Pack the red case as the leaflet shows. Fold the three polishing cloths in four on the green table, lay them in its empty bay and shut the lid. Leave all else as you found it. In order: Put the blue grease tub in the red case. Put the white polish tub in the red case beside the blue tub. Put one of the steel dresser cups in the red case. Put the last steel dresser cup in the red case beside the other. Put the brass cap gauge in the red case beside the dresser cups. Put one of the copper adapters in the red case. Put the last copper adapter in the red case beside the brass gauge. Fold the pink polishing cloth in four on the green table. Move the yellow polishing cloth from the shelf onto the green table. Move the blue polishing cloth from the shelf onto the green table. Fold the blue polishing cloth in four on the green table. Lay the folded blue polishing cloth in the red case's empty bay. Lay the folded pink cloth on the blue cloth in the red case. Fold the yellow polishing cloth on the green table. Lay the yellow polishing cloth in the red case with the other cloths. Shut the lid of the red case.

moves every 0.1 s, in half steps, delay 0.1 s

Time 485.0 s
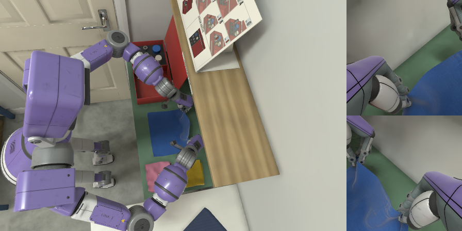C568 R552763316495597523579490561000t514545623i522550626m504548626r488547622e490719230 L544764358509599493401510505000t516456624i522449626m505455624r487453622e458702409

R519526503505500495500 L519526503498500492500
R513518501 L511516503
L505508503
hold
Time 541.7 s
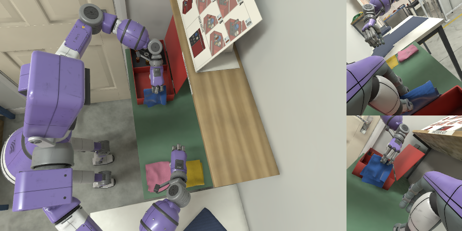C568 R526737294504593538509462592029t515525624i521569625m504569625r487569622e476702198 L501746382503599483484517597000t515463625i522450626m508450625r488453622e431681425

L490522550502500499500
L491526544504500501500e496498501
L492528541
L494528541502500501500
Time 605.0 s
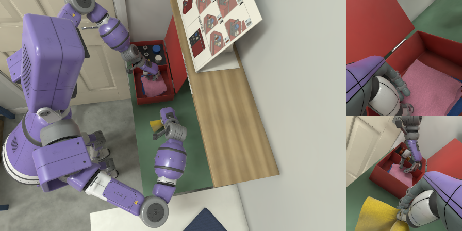C568 R514745338499600509483491598000t518547623i523556626m506549625r487547622e503699239 L496768409500600500400500504013t515467624i521439625m504439625r487438622e424666431

L500510500
L502510499
L500512500
L500512500
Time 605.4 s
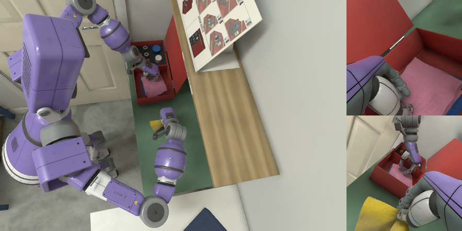C568 R514745338499600509483491598000t518547623i523556626m506549625r487547622e503699239 L496770409500600500400500504013t515467624i521439625m504439625r487438622e425668431

L500510500
L500508500
L500506500
L500504500
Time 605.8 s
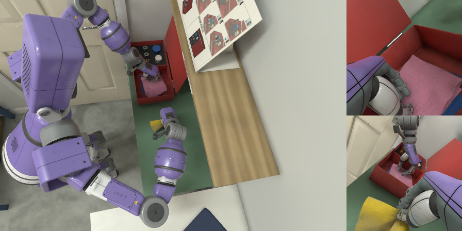C568 R514745338499600509483491598000t518547623i523556626m506549625r487547622e503699239 L496772409500600500400500504013t515467624i521439625m504439625r487438622e425670431

hold
hold
Lt500502500i500498500m500498500r500498500
Lt500508500i500492500m500492500r500493500
Lt500509500i500492500m500491500r500492500
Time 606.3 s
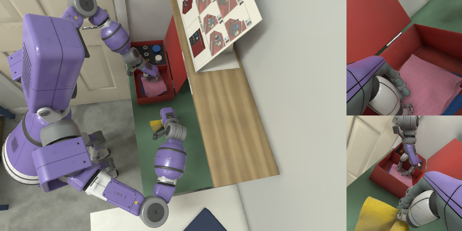C568 R514745338499600509483491598000t518547623i523556626m506549625r487547622e503699239 L496772409500600500400500504018t515470624i521436625m504436625r487435622e425670431

hold
hold
hold
hold
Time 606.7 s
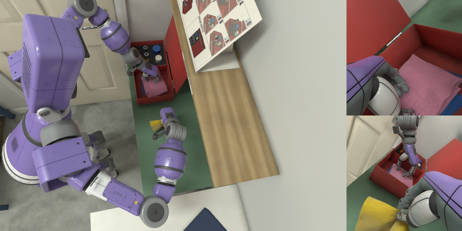C568 R514745338499600509483491598000t518547623i523556626m506549625r487547622e503699239 L496772409500600500400500504031t515476624i521431625m504430625r487430622e425670431

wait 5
L500494500
L500486500
L500476500
L500468500
L500464500
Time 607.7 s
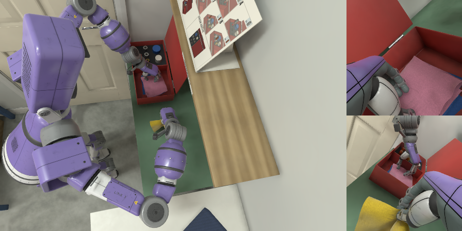C568 R514745338499600509483491598000t518547623i523556626m506549625r487547622e503699239 L496768409500600500400500504031t515476624i521431625m504430625r487430622e424666431

L500462500
L498460501
L496460499
L486460502499502498500
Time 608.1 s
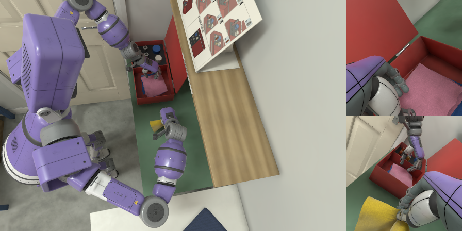C568 R514745338499600509483491598000t518547623i523556626m506549625r487547622e503699239 L496759409500600500400500504031t515476624i521431625m504430625r487430622e423657429

L478456504
L468456504499504496500
L464454503499506496500
L464458505499504496500
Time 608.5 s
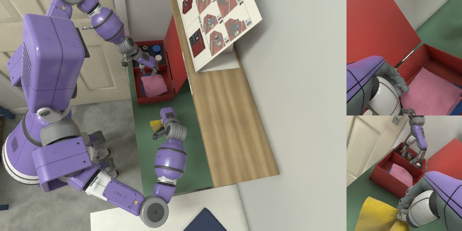C568 R514745338499600509483491598000t518547623i523556626m506549625r487547622e503699239 L490751409503600500400503507031t515476624i521431625m504430625r487430622e413650429

L466460505499504498500
L474472503499504498500
L482480503
hold
